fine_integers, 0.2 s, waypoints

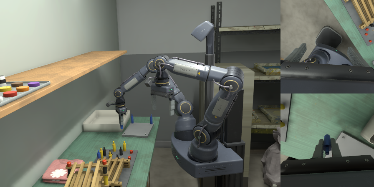R 460 -396 135, 0 0 -100, 21 -98 0, 18. L 297 242 410, 0 0 -100, 50 -87 0, 110. Base. Camera 556 1429 793, -13 -96 -24, -99 14 -4
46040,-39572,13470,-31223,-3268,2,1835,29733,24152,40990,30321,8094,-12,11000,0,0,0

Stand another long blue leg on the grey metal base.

44492,-44565,13192,-31306,-3143,75,50,29730,24136,40995,30323,8094,-13,11000,0,-1,0
